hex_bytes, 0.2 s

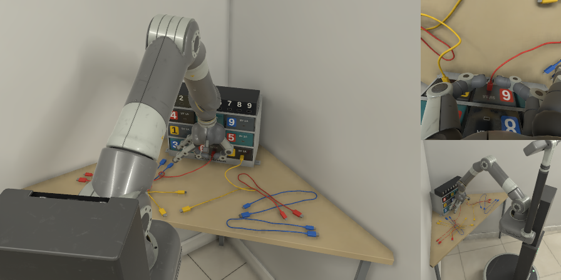R -1 891 1123, 7 98 17, -99 4 15, 16, tips 0 -21 158, 30 125 157, 0 19 160, -30 125 157. Base. Camera 955, 0 59 81, 100 1 0

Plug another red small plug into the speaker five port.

924741730837820965E5F800800800800800800800800800800800800800800800
